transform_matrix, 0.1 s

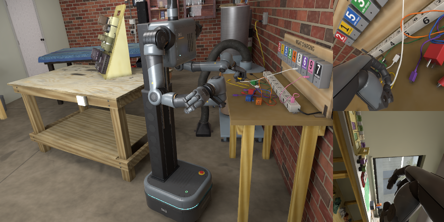R 385 -488 1055, -59 -65 -49, 45 -76 47, 16, tips 17 24 107, 26 69 109, 6 44 75, -13 40 67. L 319 423 916, -6 17 -98, -63 -77 -10, 0, tips 17 -39 107, 24 -48 108, 6 -45 64, -14 -43 56. Base. Camera 843 -1241 1438, -54 75 -39, 83 56 -8
right matrix: 0.674 0.448 -0.588 0.385 -0.058 -0.760 -0.647 -0.488 -0.736 0.470 -0.486 1.055; gripper: 0.016; thumb: 0.017 0.024 0.107; index: 0.026 0.069 0.109; middle: 0.006 0.044 0.075; ring: -0.013 0.040 0.067
left matrix: 0.771 -0.634 -0.059 0.319 -0.617 -0.767 0.174 0.423 -0.155 -0.098 -0.983 0.916; gripper: 0.000; thumb: 0.017 -0.039 0.107; index: 0.024 -0.048 0.108; middle: 0.006 -0.045 0.064; ring: -0.014 -0.043 0.056
base: 0.000 0.000 0.000

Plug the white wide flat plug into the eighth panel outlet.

right matrix: 0.674 0.448 -0.588 0.385 -0.059 -0.760 -0.647 -0.487 -0.737 0.470 -0.486 1.055
left matrix: 0.815 -0.574 -0.071 0.319 -0.557 -0.812 0.171 0.407 -0.156 -0.100 -0.983 0.911; thumb: 0.019 -0.047 0.103; index: 0.024 -0.040 0.103; ring: -0.013 -0.043 0.056
